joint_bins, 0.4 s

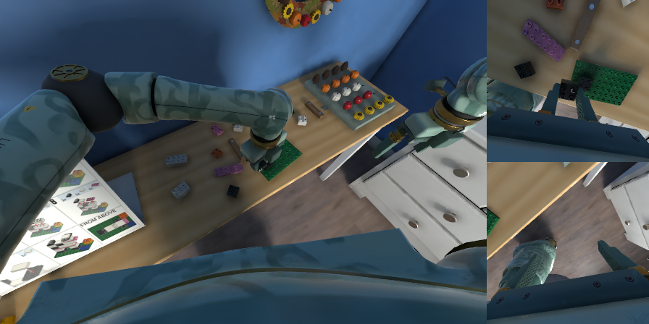R joints 22 103 -29 124 114 -81 52, 355 -446 139, 0 0 -100, 0 -100 0, 110. L joints 93 -4 -102 91 110 -95 157, 399 -89 76, 0 1 -100, 54 -84 0, 31. Torso joints 255. Base. Camera 167 -10 530, 47 -6 -88, -13 -99 0

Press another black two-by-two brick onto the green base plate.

128 128 128 128 128 128 128 255 128 128 128 128 128 128 128 48 128 149 78 128
